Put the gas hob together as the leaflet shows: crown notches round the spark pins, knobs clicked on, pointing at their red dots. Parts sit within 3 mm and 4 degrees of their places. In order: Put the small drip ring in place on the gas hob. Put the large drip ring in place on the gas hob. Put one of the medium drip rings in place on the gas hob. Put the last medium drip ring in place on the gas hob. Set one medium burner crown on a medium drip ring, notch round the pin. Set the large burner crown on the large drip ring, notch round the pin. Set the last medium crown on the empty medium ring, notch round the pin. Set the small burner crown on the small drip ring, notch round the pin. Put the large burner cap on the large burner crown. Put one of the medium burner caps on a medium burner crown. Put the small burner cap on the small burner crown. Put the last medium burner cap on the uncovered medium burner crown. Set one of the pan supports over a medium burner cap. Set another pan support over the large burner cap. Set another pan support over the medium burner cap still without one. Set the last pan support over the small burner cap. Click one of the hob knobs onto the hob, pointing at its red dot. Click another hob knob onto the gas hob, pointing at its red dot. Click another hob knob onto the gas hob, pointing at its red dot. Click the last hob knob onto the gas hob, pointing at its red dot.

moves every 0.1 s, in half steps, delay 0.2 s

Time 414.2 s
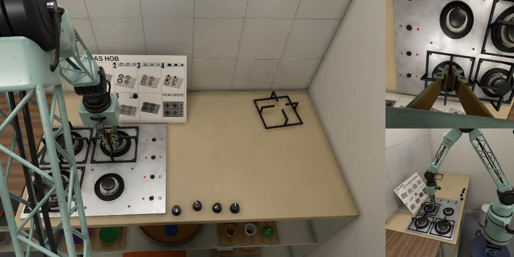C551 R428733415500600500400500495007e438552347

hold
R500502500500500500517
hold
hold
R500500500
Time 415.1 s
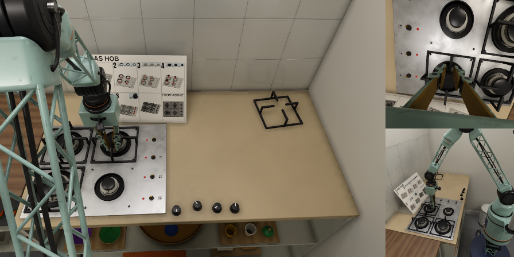C551 R428733415500600500400500495024e438552347

R509462502
R523456506
R555462515
R586470525
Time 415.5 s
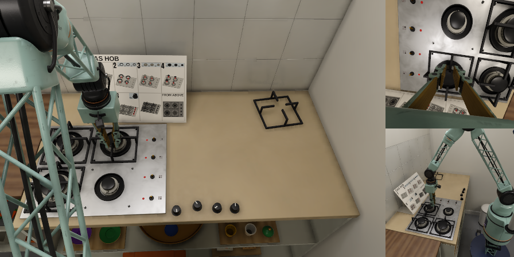C551 R429727415500600500400500495029e438550344

R611482533
R622488535500498500500
R628496534
R628498534500498497500
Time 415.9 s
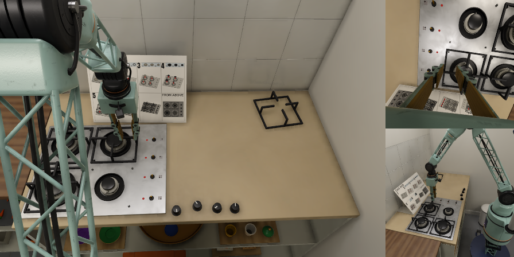C551 R448721421499600500400499495042e448548342

R627500536501496496500
R627500536
R627500536501498496500
R627502536501496496500
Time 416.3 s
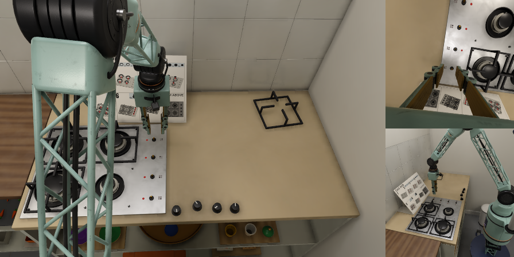C551 R475720428498600499400498492042e463551346

R627502536
R627502536502498494500
R627502536502496494500
R628502537
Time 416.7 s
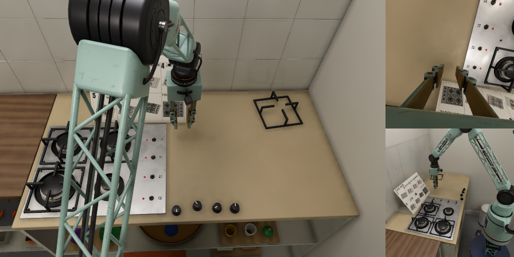C551 R501720436498600499401498490042e478557351

R628502537501496496500
R628502537
R627502536503498497500
R627500536504496495500
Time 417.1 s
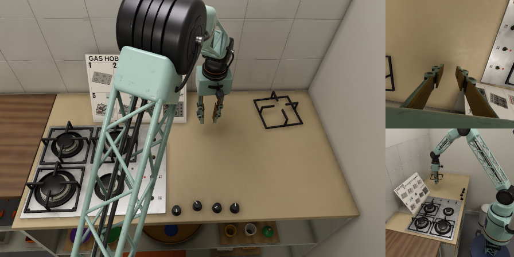C551 R528720443498600499401498487042e492564355

R628502537
R627504538501496496500
R627504538
R627502538502496494500
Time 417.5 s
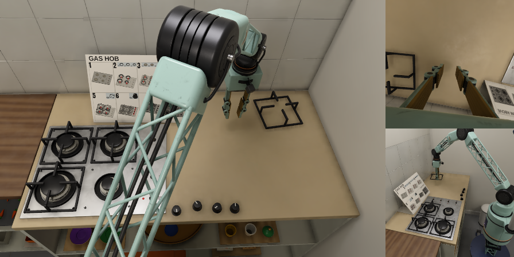C551 R555720451498600499401498485042e507575360

R628502537
R628504537504498495500
R627508538503498497500
R624510539
